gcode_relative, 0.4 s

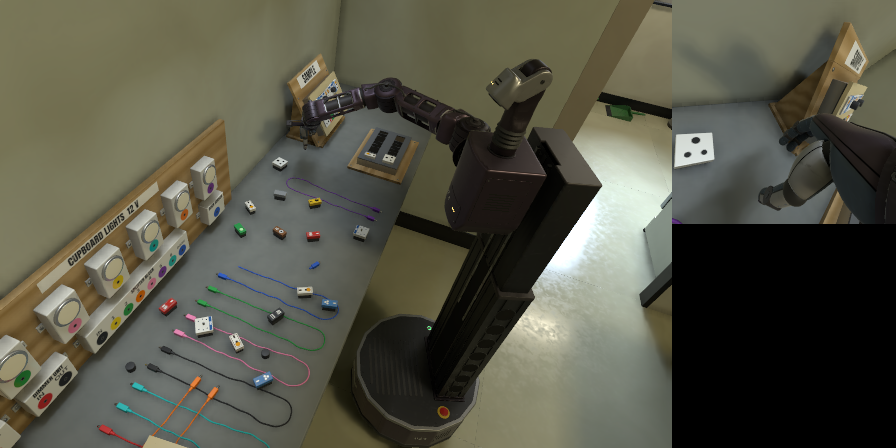R 540 -515 117, -1 0 -100, 15 -99 0, 56, tips 13 5 104, 20 73 105, 5 74 105, -8 34 56, -17 32 50. Base. Camera 497 851 1026, -6 -71 -70, -99 -1 10

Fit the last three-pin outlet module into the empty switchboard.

G91 G1 X0.6 Y0.1 Z-0.2 A0.0 B0.0 C0.0 S56.0
M100 (base) 4.0 -47.1 8.5
